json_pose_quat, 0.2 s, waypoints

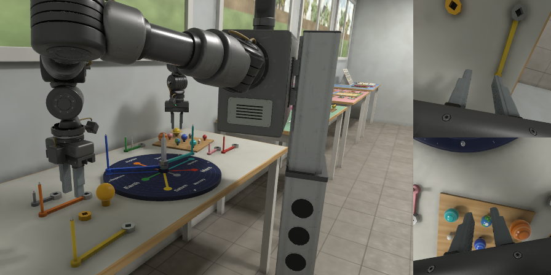R 479 -371 122, 0 0 -100, 93 36 0, 26. L 404 432 147, 0 0 -100, -98 22 0, 32. Base. Camera -93 995 469, 29 -92 -26, -95 -30 3
{"right": {"position": [0.479, -0.371, 0.122], "rotation": [0.001, -0.566, -0.824, 0.001], "gripper": 0.026}, "left": {"position": [0.404, 0.432, 0.147], "rotation": [0.001, -0.625, 0.780, 0.001], "gripper": 0.032}, "base": [0.000, 0.000, 0.000]}

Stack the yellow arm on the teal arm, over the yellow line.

{"right": {"position": [0.480, -0.371, 0.122], "rotation": [0.000, -0.565, -0.825, 0.001]}, "left": {"position": [0.364, 0.403, 0.104], "rotation": [0.001, -0.630, 0.776, 0.000]}}
